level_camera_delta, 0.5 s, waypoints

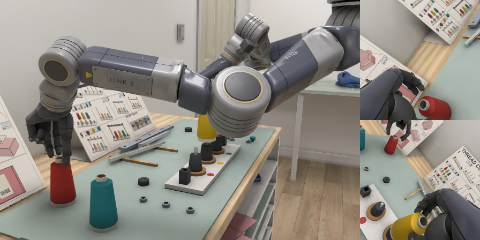R 75 200 902, 0 100 -1, -100 0 2, 35, tips 16 22 124, 24 71 125, 6 72 125, -10 43 56, -22 42 51. L -256 254 684, 0 100 0, 63 0 -78, 52, tips 15 -13 125, 24 -80 126, 7 -81 126, -10 -40 66, -22 -39 60. Base. Camera 372, 0 25 97, 100 0 0

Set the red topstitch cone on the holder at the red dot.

R501543500500500500485t501514497i499492498m500493498r500500501l500500500 L500527500500500500488t500495500i500506500m500506500r500500500l500500500 B500500500
